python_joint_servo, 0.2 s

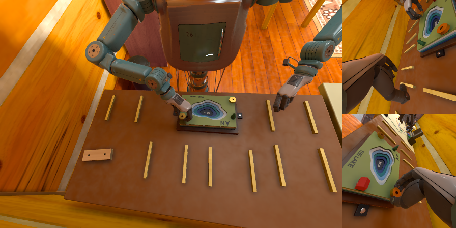R joints 69 42 -84 115 54 -52 10, 435 -70 80, 14 -5 -99, 42 91 2, 26, tips 15 26 124, 24 67 125, 6 66 125. L joints 95 94 -114 132 38 -22 15, 416 328 139, 45 10 -89, -65 72 -24, 28, tips 16 -17 107, 16 -76 107, 6 -43 74. Torso joints 376. Base. Camera 745 -11 722, -44 -16 -89, -11 99 -12
right.servo_j([1.204, 0.728, -1.460, 2.010, 0.938, -0.904, 0.177])
right.gripper.move(0.026)
right.move_thumb(0.015, 0.026, 0.124)
right.move_index(0.024, 0.067, 0.125)
right.move_middle(0.006, 0.066, 0.125)
left.servo_j([1.655, 1.644, -1.988, 2.306, 0.660, -0.384, 0.255])
left.gripper.move(0.028)
left.move_thumb(0.016, -0.017, 0.107)
left.move_index(0.016, -0.076, 0.107)
left.move_middle(0.006, -0.043, 0.074)
torso.move(0.376)
base.move(0.000, 0.000, 0.000)

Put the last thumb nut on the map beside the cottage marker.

right.servo_j([1.204, 0.729, -1.462, 2.008, 0.940, -0.906, 0.175])
right.gripper.move(0.029)
right.move_thumb(0.015, 0.024, 0.124)
right.move_index(0.024, 0.068, 0.125)
right.move_middle(0.006, 0.067, 0.125)
left.servo_j([1.655, 1.643, -1.987, 2.306, 0.660, -0.385, 0.256])
